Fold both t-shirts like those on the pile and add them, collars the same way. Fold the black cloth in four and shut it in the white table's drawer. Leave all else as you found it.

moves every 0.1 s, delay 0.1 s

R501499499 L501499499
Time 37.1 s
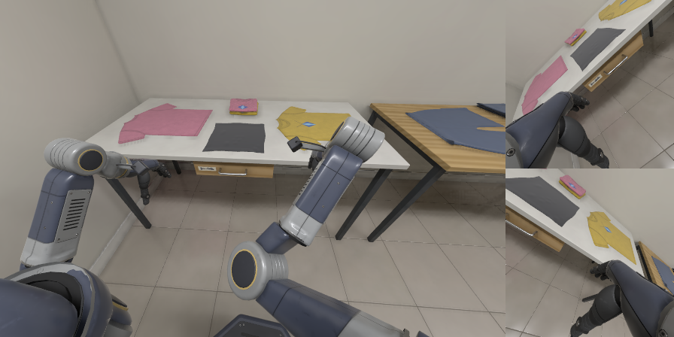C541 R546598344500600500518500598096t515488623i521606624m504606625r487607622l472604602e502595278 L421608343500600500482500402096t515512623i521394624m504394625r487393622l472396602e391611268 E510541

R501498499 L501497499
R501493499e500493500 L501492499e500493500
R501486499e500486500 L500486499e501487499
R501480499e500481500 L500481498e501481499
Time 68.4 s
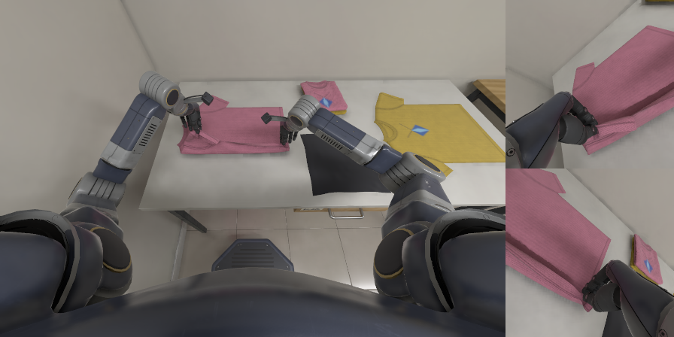C560 R530642358500599483499517599000t514542624i521552626m505550625r488547622l472549609e594596294 L446625358500599486502486401000t514461625i521451625m505451626r488453622l472451609e402605284 E500560

R500499482 L501500483 B516500501
R501499483 L501500483 B516500501
R502500484 L502499484 B515500501
R502500484500500500500 L502499485 B515500501
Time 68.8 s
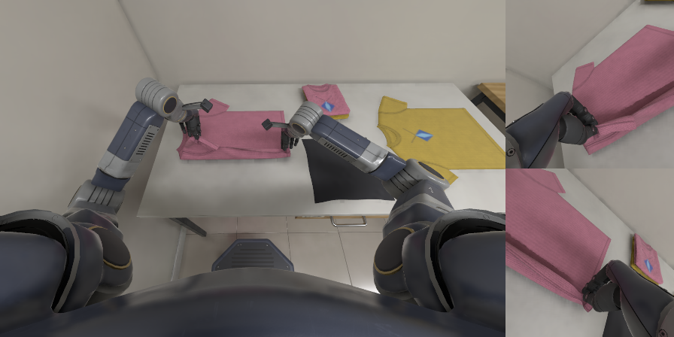C560 R530642351500598482499518598000t514542624i521552626m505550625r488547622l472549609e596598291 L447625352500599485502485401000t514461625i521451625m505451626r488453622l472451609e402607281 E500560

R501499485e505500494 L501499486e497502494 B514500501
R501499486e505499496 L501500487e496501494 B513500501
R501499487 L501500487 B511500501
R501500488 L501499488 B510500500
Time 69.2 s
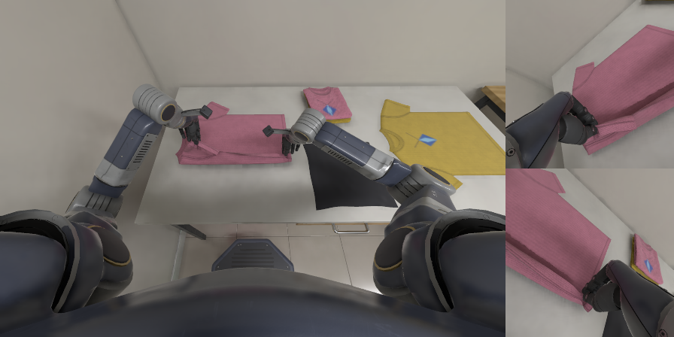C560 R531642344500598482499518598000t514542624i521552626m505550625r488547622l472549609e599599287 L447625345500599485502485401000t514461625i521451625m505451626r488453622l472451609e400609277 E500560

R501499490 L500499490 B509500500
R500499492 L500499492 B508500501
R500500494 L501500494 B506500501
R501500495 L501500496500501500500 B504500500
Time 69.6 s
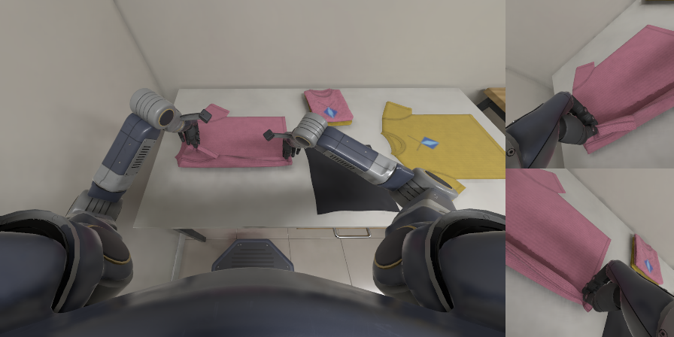C560 R531642341500598482499518598000t514542624i521552626m505550625r488547622l472549609e599600286 L447625342500599485502485401000t514461625i521451625m505451626r488453622l472451609e400610275 E500560

L500499497
R500499498
L500499498
hold
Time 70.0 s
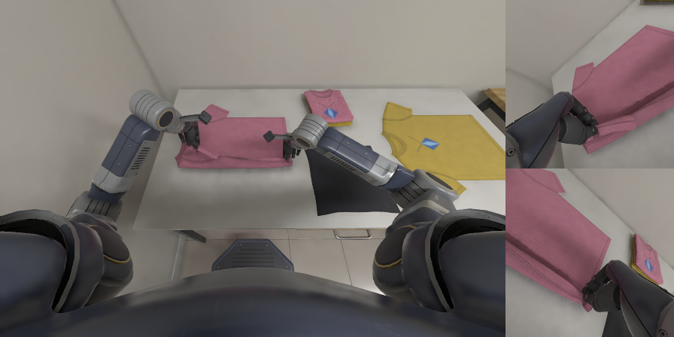C560 R531642341500598482499518598000t514542624i521552626m505550625r488547622l472549609e600600286 L447625342500599485501485401000t514461625i521451625m505451626r488453622l472451609e400610275 E500560

hold
hold
hold
hold
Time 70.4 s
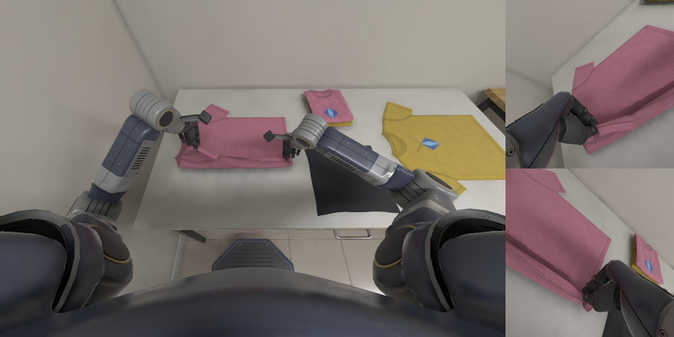C560 R531642341500598482499518598000t514542624i521552626m505550625r488547622l472549609e600600286 L447625342500599485501485401000t514461625i521451625m505451626r488453622l472451609e400610275 E500560

hold
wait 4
R500500502496500500500 L500503509496500500500
R500501506492500500500 L500506520493500500500
R501502508491500500500 L500507525492500500500
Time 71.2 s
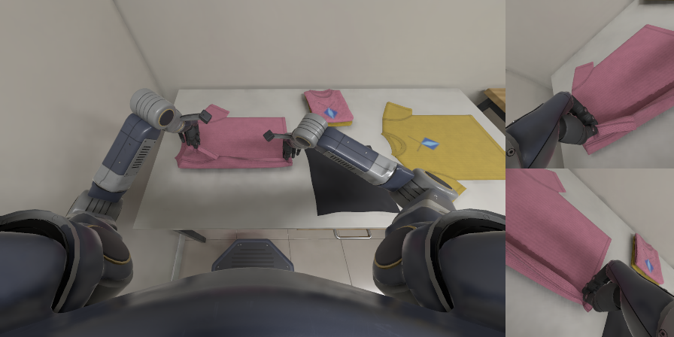C560 R531642341500598480499520598000t514542624i521552626m505550625r488547622l472549609e599600287 L447625344500599483501483401000t514461625i521451625m505451626r488453622l472451609e401609278 E500560

R500501508491500500500 L500508524491500500500
R500500507492500500500 L501507523491500500500
R500500506492500500500 L501507522492500500500
R500501506492500500500 L500510519494500500500
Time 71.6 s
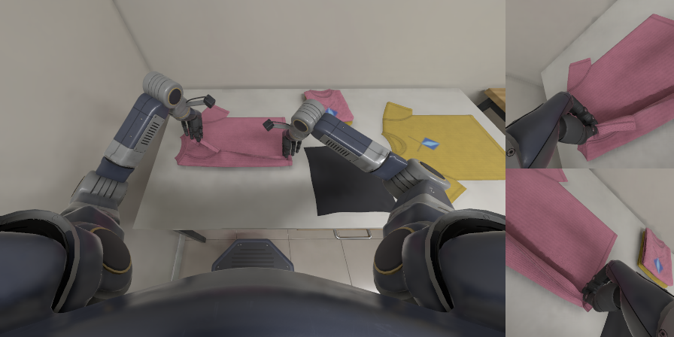C560 R531643344501594467499533594000t514542624i521552626m505550625r488547622l472549609e596597292 L447629354500595469501469405000t514461625i521451625m505451626r488453622l472451609e404603287 E500560

R500502506492500500500 L500513517495500500500
R500503506493500500500 L500514515495500500500
R500502506493500500500 L500514515495500500500
R500502505493500500500 L500514515494500500500
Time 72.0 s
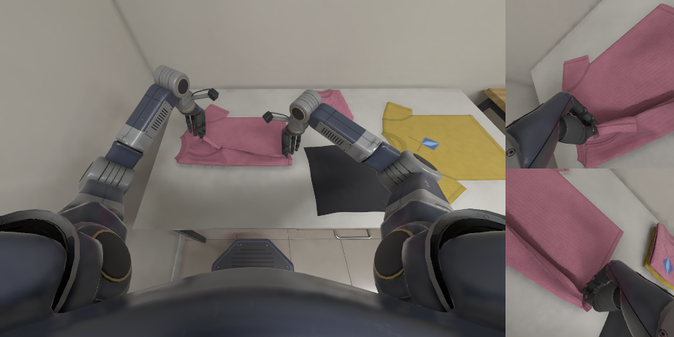C560 R531644347501590455499545590000t514542624i521551626m505550625r488547622l472549609e592596296 L447634362500591460500460409000t514461625i521451625m505451626r488453622l472451609e408600294 E500560

R500503505493500500500 L500514514495500500500t505464481
R501503505494500500500 L500512510496500500500
R500502503495500500500 L500510506497500500500e507493508
R500502502496500500500 L500509505498500500500
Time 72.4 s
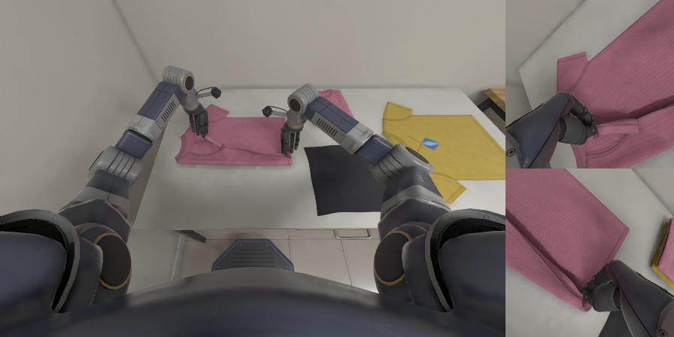C560 R531645349501584446499554584000t515542624i521551626m505550625r488547622l472549609e588594300 L447641368500588452500452412000t514461625i521450625m505451626r488453622l472451609e414597299 E500560

R500502502496500500500 L500509505498500500500
R500502503496500500500 L500509505497500500500
R500502503496500500500 L500508504
L500504502499500500500
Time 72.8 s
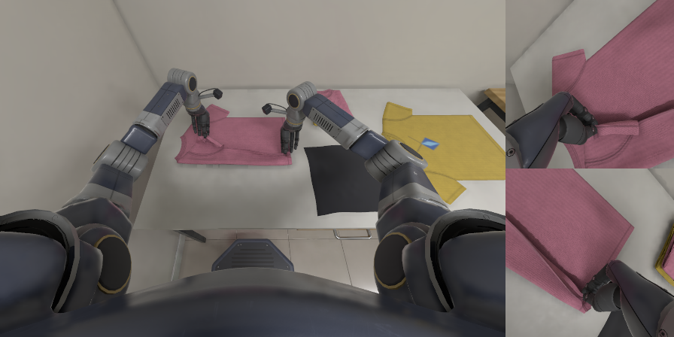C560 R531646351501580440499560580000t515542624i521551626m505551625r488547622l472549609e585593302 L447645370500585448500448415000t514461625i521450625m505451626r488453622l472451609e417595302 E500560

hold
hold
hold
hold
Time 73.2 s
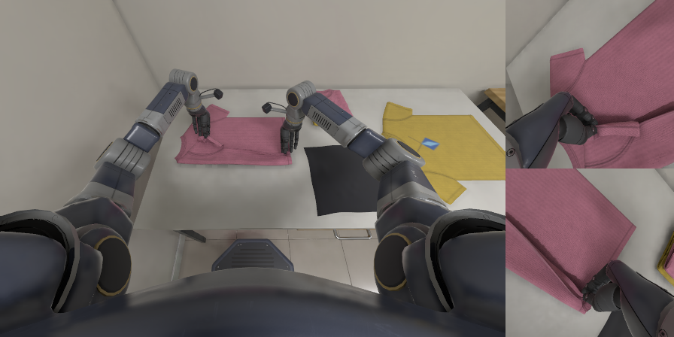C560 R531647351501579439499561579000t515543624i521551626m505551625r488547622l472549609e584593303 L447646371501585447500447415000t514461625i521450625m505451626r488453622l472451609e418594303 E500560

hold
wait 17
R500501502499500500500 L500501500
R500502505 L500503500500499501500
R500502506 L500504500
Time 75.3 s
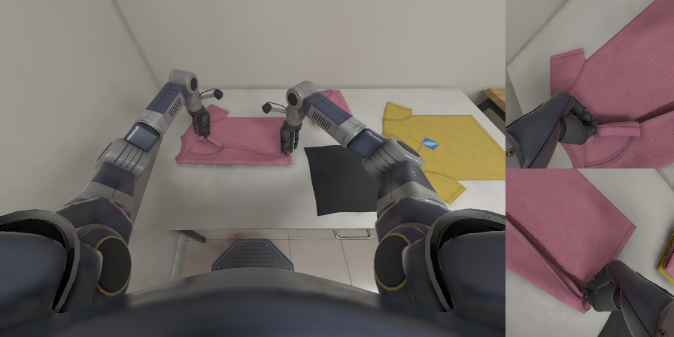C560 R531647352501579438500562579000t515543624i521551626m505551625r488547622l472549609e583593303 L447646371500585447500447415000t514461625i521450625m505451626r488453622l472451609e418595303 E500560

R500501505 L500504500
R500500503
hold
hold
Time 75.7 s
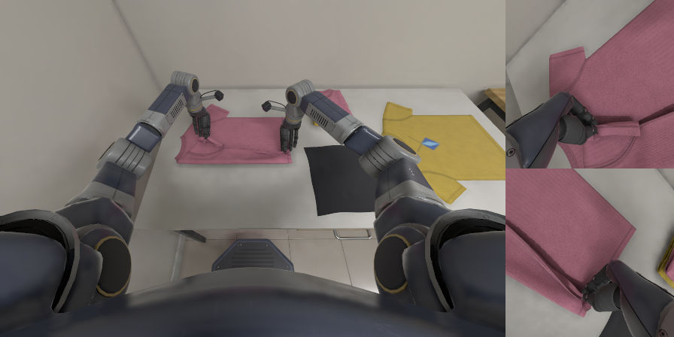C560 R531648354501578438499562578000t515543624i521551626m505551625r488547622l472549609e582592304 L447648372500585447501447415000t514461625i521450625m505451626r488453622l472451609e419595303 E500560

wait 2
Rt505534482m500491495 L500499499
Rt503522489i499488494m500498497r499506500l499505501 L500499500t504476489i499511495m499503497r499494501l499494501
R500499500t501498498i500506499m500511500r499517502l498515501 Lt502499497i500493500m499489500r499483502l499484501
Rt500479501i499517500m500520501r500519500l499522500 L500498500t501516500i500480500m499476502r500481500l500477500
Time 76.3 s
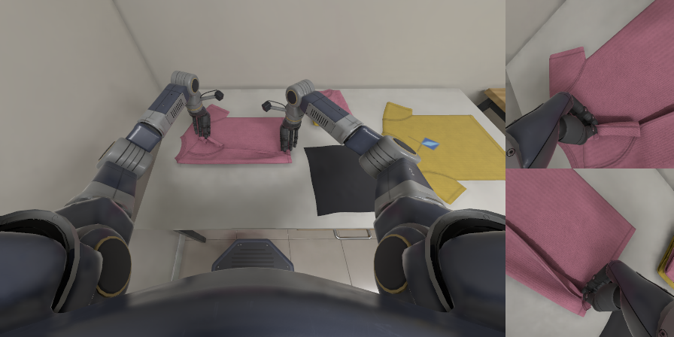C560 R531648354501578438499562578000t515544624i522552626m504552625r487551622l471552610e582592304 L447648372500585447501447415000t515460624i522449626m505449626r487449622l471448610e419595304 E500560

R500498500t500476501i499519499m500516500r500518499l501519499 Lt501521500i499480500m500480500r500483499l501483499
R500498500t500479501i499516500m500512500r501510499e500496502 L500498500t500519501i499483499r501490499l501492499
Rt500492500i500507500r500506499l502505499 Lt500507500i499494499r501494499l501495499
R501499500500501500500t500499500i500501500m500502500 Li500498500
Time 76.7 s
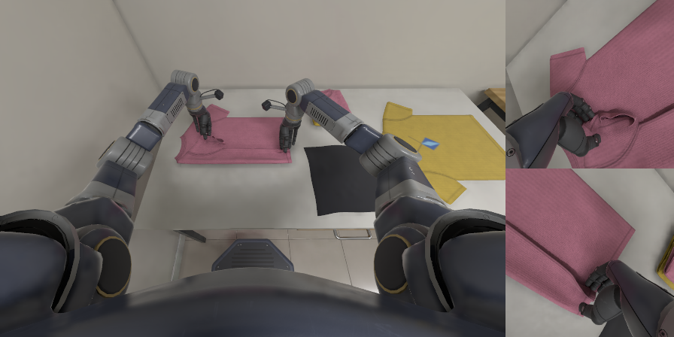C560 R531647355501578438499562578036t515521624i521572625m504571625r487571622l472573609e582591305 L447647372500585447501447415035t515479624i521428625m504428626r487429622l472428609e419594304 E500560

Rr500501500 L500498500
R500498500
Li500501500
hold
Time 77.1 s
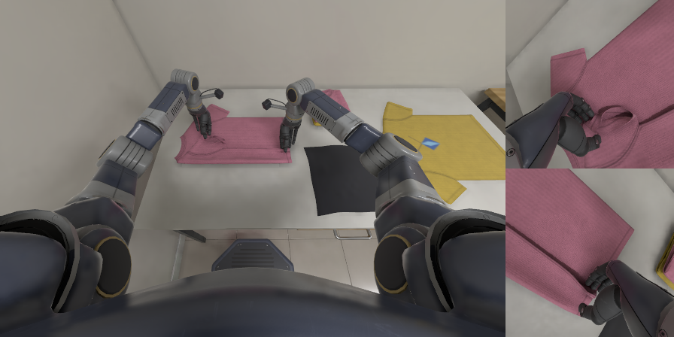C560 R531647355500578438500562578036t515521624i521572625m504572625r487573622l473575609e582591305 L447647373500585447501447415036t516479624i521427625m504428625r488428621l472425609e419594304 E500560

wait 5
R500498503502500500500 L500498503501500500500
R500497507504499500500 L500496507503500500500
R500496509505499500500 L500495509504501500500
R500496509505500500500 L500495509503501500500
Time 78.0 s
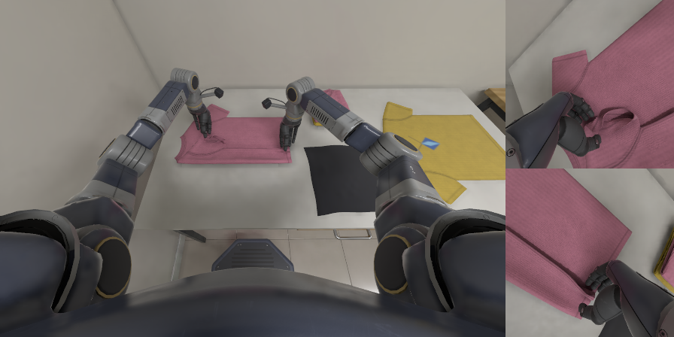C560 R531646357501580440500560580036t515521624i521572625m504572625r487573622l473575609e582590305 L447646375500586449501449414036t516479624i521428625m504428625r488428621l472425609e420593305 E500560

R500495508505500500500 L501495508503500500500
R500495508506500500500 L501495508504500500500
R500491509508500500500 L499491508506500500500
R500487510509500500500 L498487507509500500500
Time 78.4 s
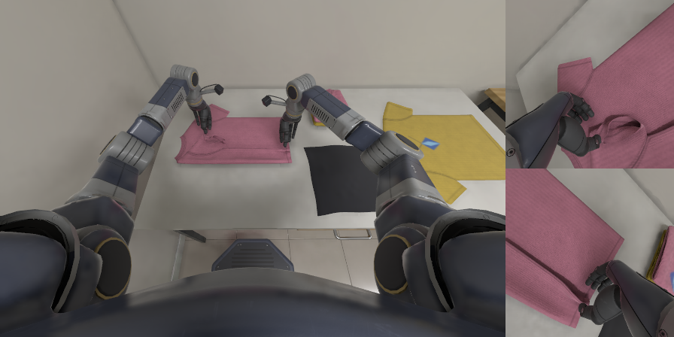C560 R531645361501585447499553585036t515521624i521572625m504572625r487573622l473575609e582590306 L447645379500588453501453412036t516479624i521428625m504428625r488428621l472425609e421591306 E500560

R501485510511500500500 L498485507510500499500
R500486509511500500500 L498486506510500499500
R500486509511500500500e507494499 L499486506510500500500
R501487509510500500500 L498487506509500500500
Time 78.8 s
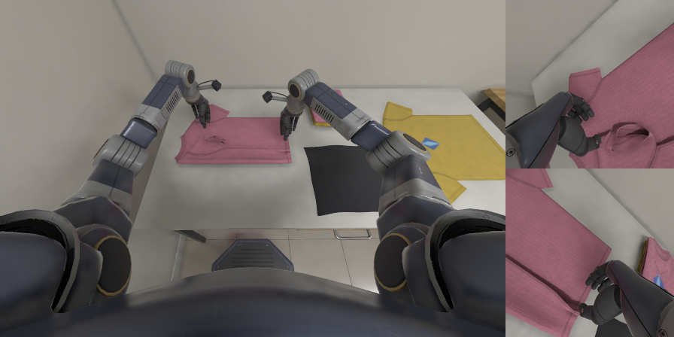C560 R531639367501592460499540592036t515521624i521572625m504572625r487573622l473575609e585588305 L446639383500594466500466406036t516479624i521428625m504428625r488428621l472425609e417593304 E500560

R500492505506500501500 L499492503506500500500e495498499
R500497501
R500499499500500500500 L500499499
hold
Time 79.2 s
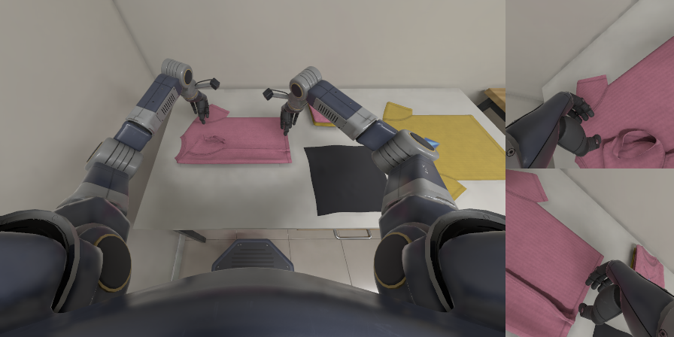C560 R531636370500595469499531595036t515521624i521572625m504572625r487573622l473575609e587587304 L446636386500597475500475403036t516479624i521428625m504428625r488428621l472425609e414593302 E500560

L501499498
R500500500 L501501490505500500500
R501500501501500500500 L502502482511500500500
R500500502502500500500 L502502479513500500500
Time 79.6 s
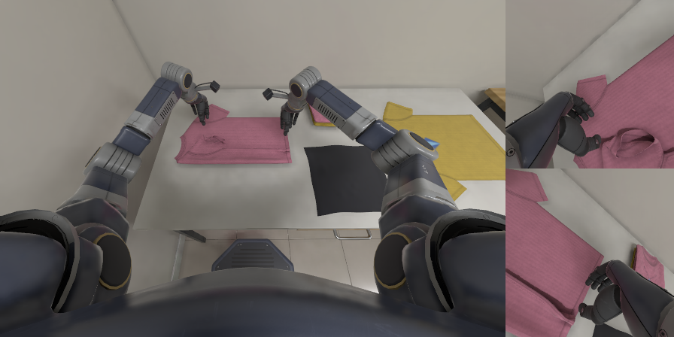C560 R531636370500595469499531595036t515521624i521572625m504572625r487573622l473575609e586587304 L446637383500598480500480402036t516479624i521428625m504428625r488428621l472425609e412595300 E500560

R500500502503500500500 L503503478513500500500
R500501503503500500500 L504503479513500500500
R500501503502500500500 L504503479512500500500
R500501503502500500500 L503504479512500500500e495522469
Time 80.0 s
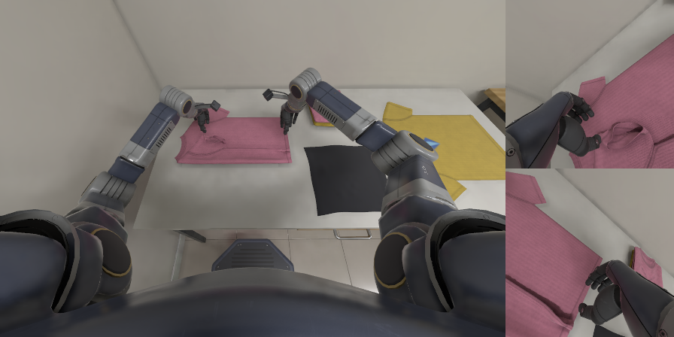C560 R531637372500596473499527596036t515521624i521572625m504572625r487573622l473575609e587588304 L448638374500600502501502400036t516479624i521428625m504428625r488428621l472425609e406610283 E500560

R500501503503500500500 L503504479512500500500
R500501503503500500500 L502507483511500500500
R500500504503500500500 L502511487509500500500
R501501504 L501513488507500500500
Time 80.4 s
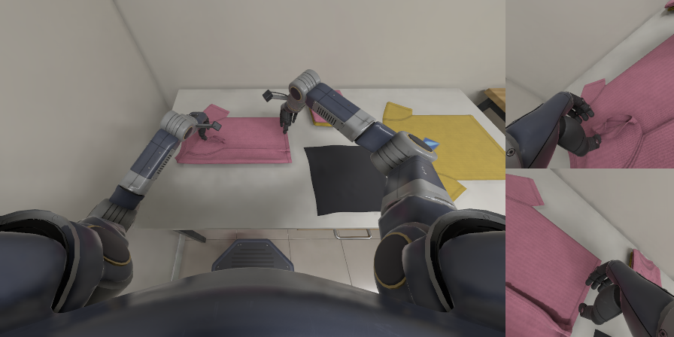C560 R531637374500597476499524597036t515521624i521572625m504572625r487573622l473575609e587588304 L449641368500598518501518402036t516479624i521428625m504428625r488428621l472425609e406617272 E500560

R500501503502500500500 L501513489507500500500
R500500503503500500500 L501512494
R500500503503500500500 L501510499
R501501504503500500500 L500510501500500500500
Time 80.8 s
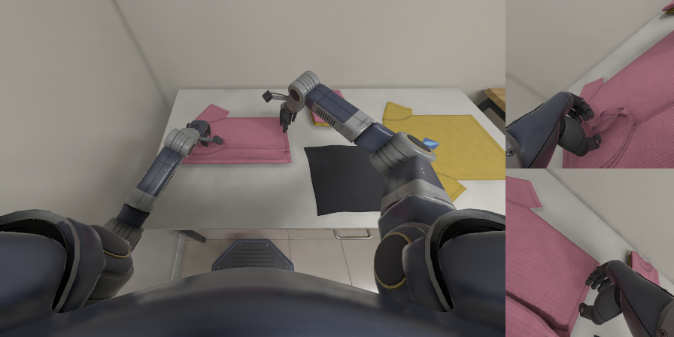C560 R531638376500598480499520598036t515521624i521572625m504572625r487573622l473575609e586588304 L449646365500597525501525403036t516479624i521428625m504428625r488428621l472425609e410624261 E500560

R500501504503500500500 L500510502
R500500503 L500506506
R500500503502500500500 L500501511
R500501503503500500500 L500499513e495491516
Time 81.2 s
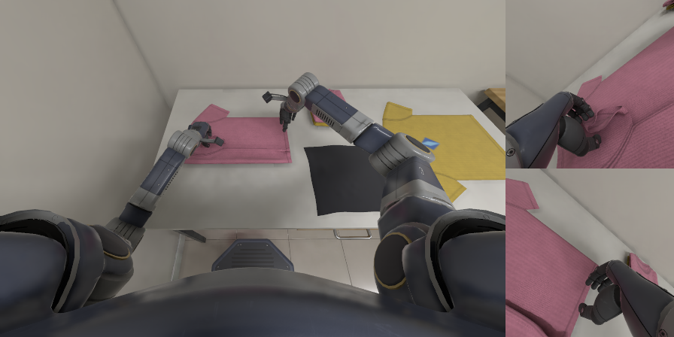C560 R531638378500599483499517599036t515521624i521572625m504572625r487573622l473575609e586589304 L449649368500597525501525403036t516479624i521428625m504428625r488428621l472425609e411624262 E500560

R500501503503500500500 L500499513
R500501503503500500500 L500499513
R500501503 L500499513
R500501503502500500500 L500499512
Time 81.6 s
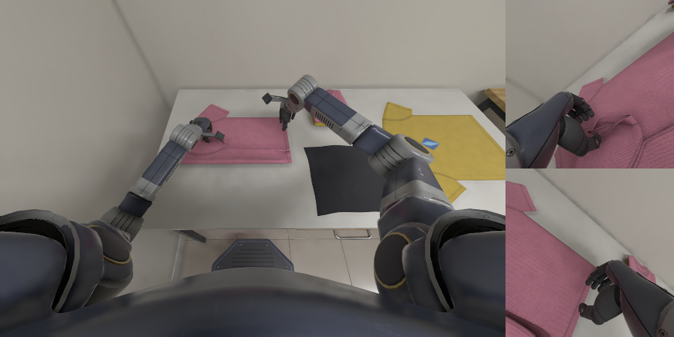C560 R531639380500599487499513599036t515521624i521572625m504572625r487573622l473575609e586590303 L449650374500597525501525403036t516479624i521428625m504428625r488428621l472425609e410621268 E500560

R500500503503500500500 L500499512
R500500503503500500500 L500499513
R500500503503500500500 L500499513
R500501503 L500499513
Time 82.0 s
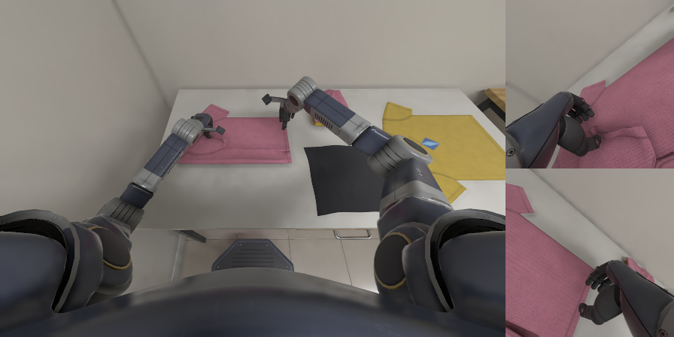C560 R531640382500600491499509600036t515521624i521572625m504572625r487573622l473575609e586590303 L449650380500597525501525403036t516479624i521428625m504428625r488428621l472425609e410619273 E500560

R500501503502500500500 L500499513
R500501504503500500500 L500499513
R501501503503500500500 L500499512
R501500503503501500500 L500499512
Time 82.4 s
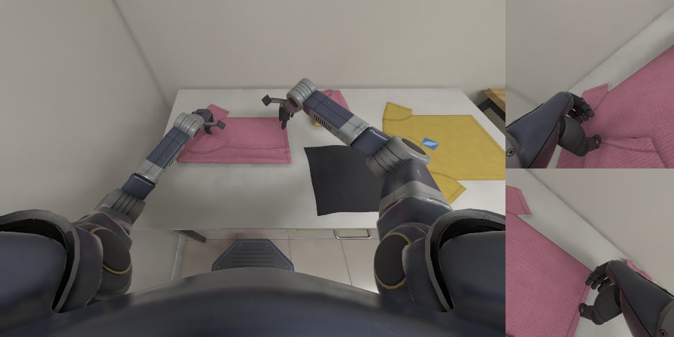C560 R531641385501600495499505600036t515521624i521572625m504572625r487573622l473575609e586591303 L449650386500597525501525403036t515479624i521428625m504428625r488428621l472425609e410616279 E500560

R500500503 L500498513t499499500e500490514
R499501503502500500500 L499494512498500500500
R500501503503500500500 L499488511496500500500
R500500502 L499485511495500500500
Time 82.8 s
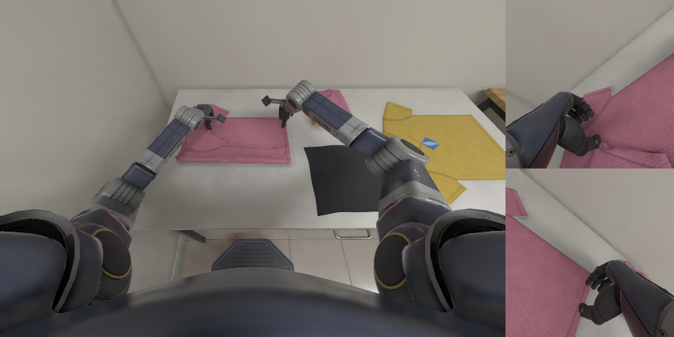C560 R531641386501600498500502600036t515521624i521572625m504572625r487573622l473575609e585592303 L449648392500597523501523403035t515478624i521428625m504428625r488428621l472425609e410612285 E500560

R500500501502500500500 L500486510495500500500
L500491506
L500496501499500500500
L500499499
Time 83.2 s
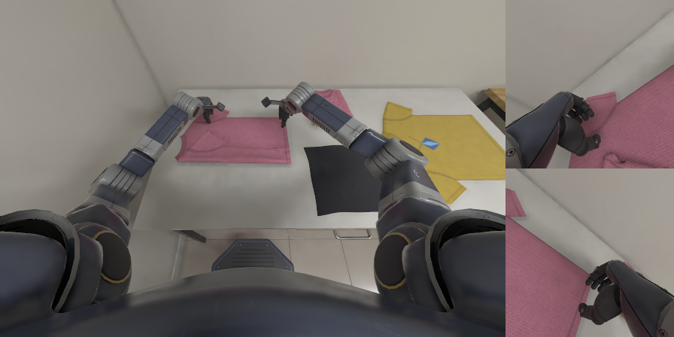C560 R531641387501600500500500600036t515521624i521572625m504572625r487573622l473575609e585592302 L448643396500599517501517401035t515478624i521428625m504428625r488428621l472425609e411605291 E500560

hold
B501500500
B508501500
B519502500
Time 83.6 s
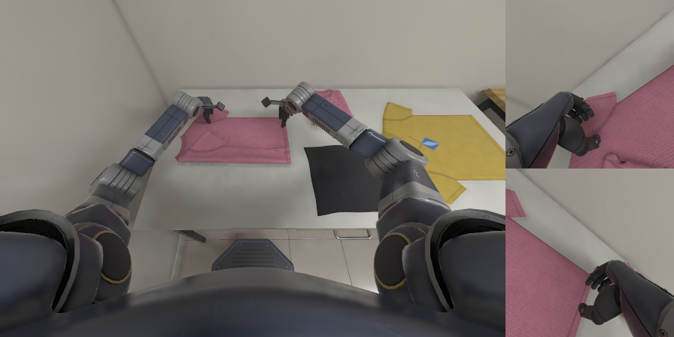C560 R531641387501600500500500600036t515521624i521572625m504572625r487573622l473575609e585592303 L448643396500599517501517401035t515478624i521428625m504428625r488428621l472425609e411605292 E500560

B528502500
B530502499
R500500501 B523502499
B511501500
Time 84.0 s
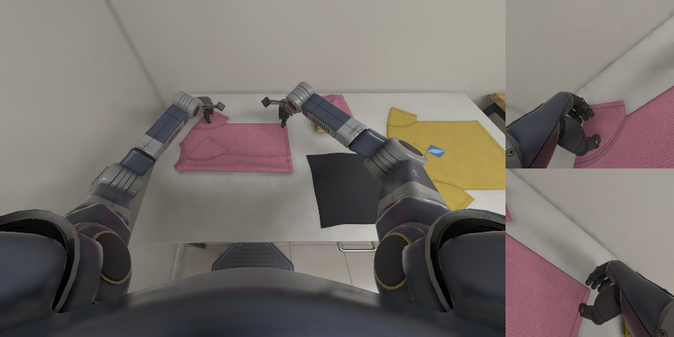C560 R531642387501600500500500600036t515521624i521572625m504572625r487573622l473575609e585592300 L449644396500599517501517401035t515478624i521428625m504428625r488428621l472425609e412605289 E500560

hold
hold
hold
hold
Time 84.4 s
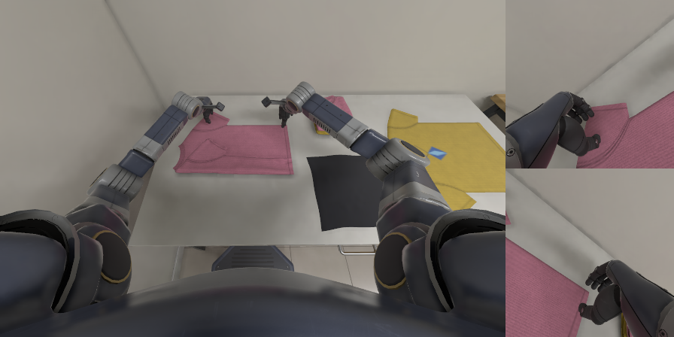C560 R531640387501600501500499600036t515521624i521572625m504572625r487573622l473575609e586592304 L448643396500598518501518402035t515478624i521428625m504428625r488428621l472425609e411606292 E500560

hold
hold
hold
hold
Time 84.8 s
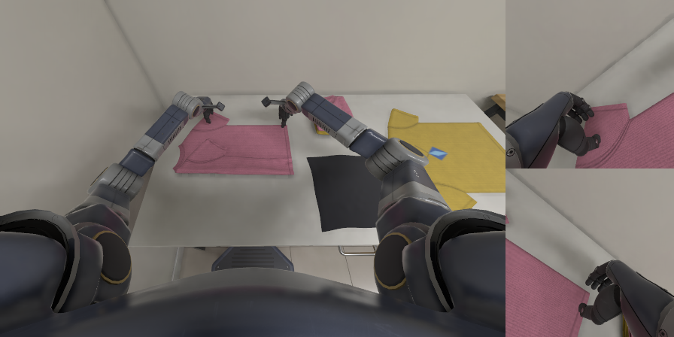C560 R531641387501600500500500600036t515521624i521572625m504572625r487573622l473575609e585592302 L448644396500599517501517401035t515478624i521428625m504428625r488428621l472425609e411605291 E500560

hold
R501504500t500503500i500497500m500497500r500497500l500497500 L500502508497500500500t500497500i500503500m500503500r500503500l500504500
R502508501t501508499i500496500m500498500 L501505516495500500500t501493499i500504499m500502499
R503509501t500503500i500497500m500498500 L502505518494500500500t500498500i500502500m500503500l500503500
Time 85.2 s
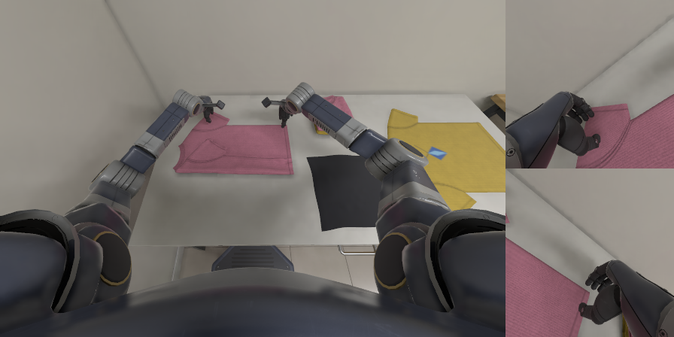C560 R531642388501600500500500600033t515523624i521571625m504570625r487571622l473573609e585592303 L448644398500599514501514401032t515476624i521430625m504429625r488429621l472427609e412604293 E500560

R503508501t501508498i500495499m500498499l500499500 L501504517494500500500t501493498i500504499m500503499
R502508500t499498500i501500500m500499500 L501503517495500500500t500502501i500500501m500501501
R502508499i500501500 L501504516496500500500t500495500i500502500m500501500
R501508499500499501500 L501505510497500500500t499504501i500498500m500499500
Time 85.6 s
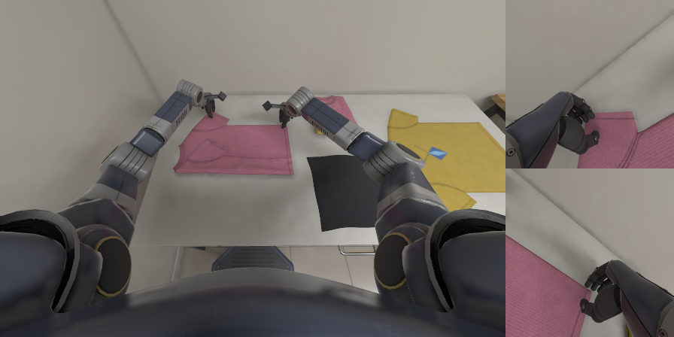C560 R532646388501600500500500600026t515528623i521567625m504569625r487570622l473572609e585594302 L449647406500600505501505400026t515473624i521432625m504431625r488431621l472429609e419597302 E500560

R501507500t500498501 L500506504498500500500i500499500
R501506499500500500500 L500506501499500500500
R500506499 L500506501499500500500
R499507499 L500506500499500500500
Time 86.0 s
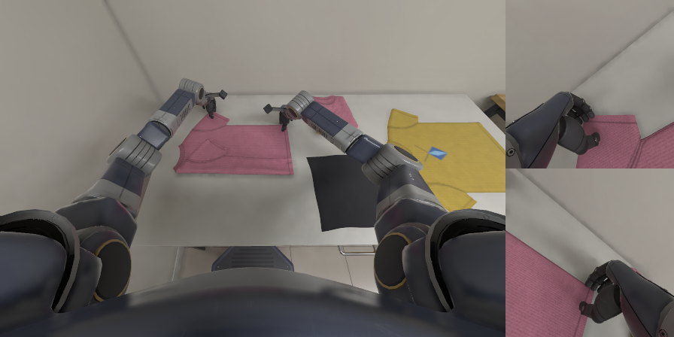C560 R533650388500600500499500600030t515524624i521569625m504569625r487570622l473572609e584596301 L449650408500600502500502400029t515475624i521431625m504431625r488431621l472429609e424594306 E500560

R499507499 L500505500499500500500
L500503500
hold
hold
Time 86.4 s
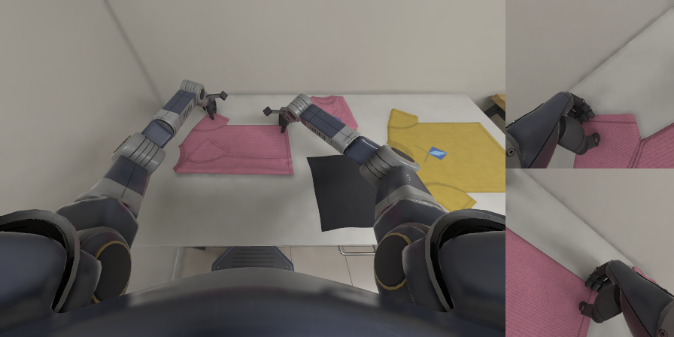C560 R532652388500600500499500600030t515524625i521569625m504569625r487570622l473572609e584597301 L449652409500600500500500400029t515475624i521431625m504431625r488431621l472429609e427594307 E500560

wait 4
L500499498
hold
hold
R500500499 L500500498
R500501499 L500501498
R500502498 L500502498
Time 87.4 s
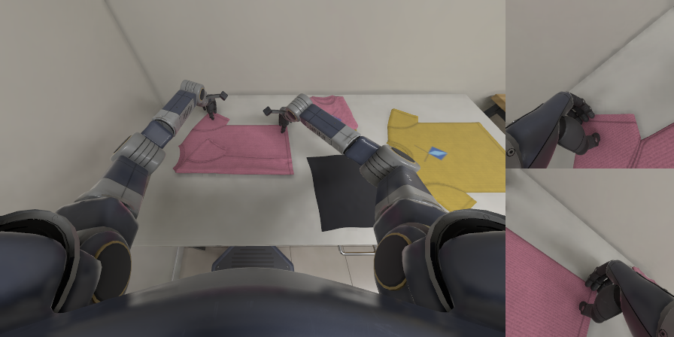C560 R532652388500600500499500600030t515524625i521569625m504569625r487570622l473572609e584597301 L449652409500600500500500400029t515475624i521431625m504431625r488431621l472429609e427594307 E500560

R500503498 L500502498
R500503499 L500503498
R500503499 Lt501500500
hold
